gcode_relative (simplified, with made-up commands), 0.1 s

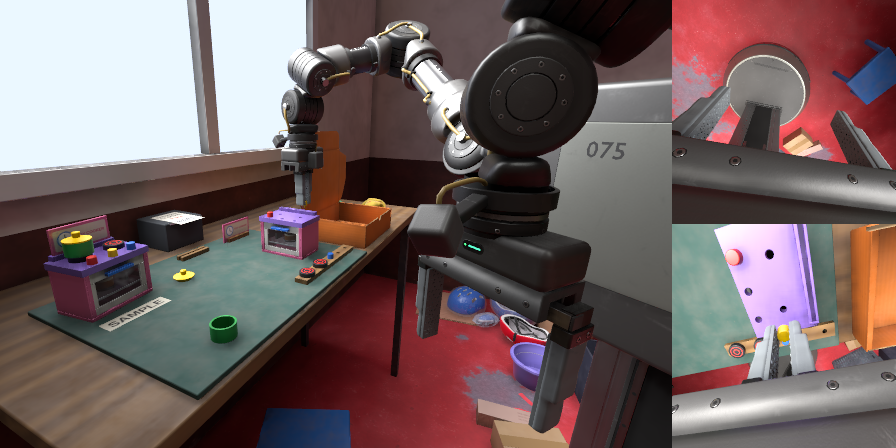R 238 -622 948, 0 0 -100, -81 -58 0, 13. L 314 -39 931, 0 0 -100, 0 -100 0, 110. Camera 537 125 1122, -44 -85 -28, -89 46 2

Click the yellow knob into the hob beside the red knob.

T1 G91 G1 X10.3 Y-3.4 Z-1.4 A0.0 B0.0 C0.0 S9.3
T2 G91 G1 X0.0 Y-0.1 Z0.0
